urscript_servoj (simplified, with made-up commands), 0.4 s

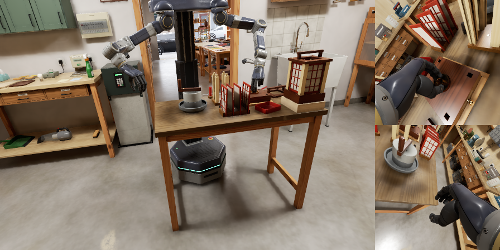R joints 89 68 -81 64 103 -80 -81, 407 -508 1003, 0 0 -100, 64 77 0, 43, tips 15 18 124, 21 76 125, 4 77 125, -12 77 122, -27 79 109. L joints 64 71 -123 85 93 -23 -31, 469 235 878, -1 0 -100, -71 71 1, 19, tips 15 -29 124, 24 -63 125, 6 -64 125, -10 -43 55, -22 -42 51. Torso joints 709. Base. Camera 1555 -679 1303, -84 32 -43, 39 92 -8
right: servoj([1.5492, 1.1885, -1.4158, 1.1106, 1.8010, -1.4014, -1.4065])
right: rq_move(140)
right: set_thumb([0.015, 0.018, 0.124])
right: set_index([0.021, 0.076, 0.125])
right: set_middle([0.004, 0.077, 0.125])
right: set_ring([-0.012, 0.077, 0.122])
right: set_little([-0.027, 0.079, 0.109])
left: servoj([1.1199, 1.2445, -2.1411, 1.4771, 1.6164, -0.4005, -0.5361])
left: rq_move(204)
left: set_thumb([0.015, -0.029, 0.124])
left: set_index([0.024, -0.063, 0.125])
left: set_middle([0.006, -0.064, 0.125])
left: set_ring([-0.010, -0.043, 0.055])
left: set_little([-0.022, -0.042, 0.051])
set_torso([0.709])
set_base([0.000, 0.000, 0.0000])

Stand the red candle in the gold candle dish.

right: servoj([1.5503, 1.1869, -1.4166, 1.1104, 1.8003, -1.4005, -1.4083])
right: rq_move(141)
right: set_middle([0.004, 0.076, 0.125])
right: set_little([-0.027, 0.078, 0.109])
left: servoj([1.1603, 1.4408, -2.0758, 1.6809, 1.6448, -0.4685, -0.4228])
left: rq_move(142)
left: set_thumb([0.015, -0.018, 0.124])
left: set_index([0.024, -0.076, 0.125])
left: set_middle([0.006, -0.075, 0.125])
left: set_ring([-0.010, -0.041, 0.061])
left: set_little([-0.021, -0.040, 0.054])
set_torso([0.710])
set_base([0.000, 0.000, -0.0001])
